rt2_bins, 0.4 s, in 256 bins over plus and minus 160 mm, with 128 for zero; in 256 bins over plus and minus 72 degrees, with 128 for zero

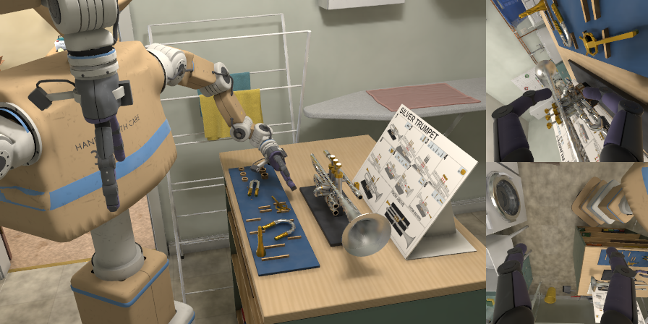R 296 -258 480, 0 0 -100, -57 82 0, 126, tips 0 -74 146, 0 74 147. L 297 469 87, 69 -67 -28, 10 48 -87, 45, tips 0 31 130, 0 -30 131. Base. Camera 728 -716 784, -40 80 -44, 91 42 -6

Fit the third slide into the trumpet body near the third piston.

0 128 128 128 128 128 128 0 128 128 128 128 128 128 93 141 127 167 132 106 164 128 128 128 128 128 128 128 128 128
